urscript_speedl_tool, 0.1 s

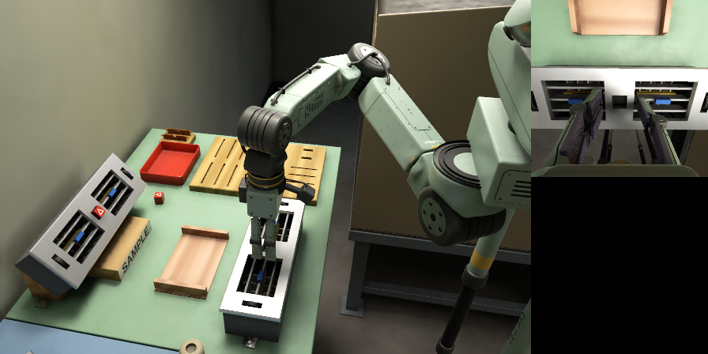R -7 628 626, 0 100 0, 20 0 98, 51. Base. Camera 706, -1 61 80, 100 2 0

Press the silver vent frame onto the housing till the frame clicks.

speedl(in_tool([0.000, 0.000, 0.023, 0.00, 0.00, 0.00]), a=5)
rq_move(146)
set_base([0.000, 0.000, 0.00])
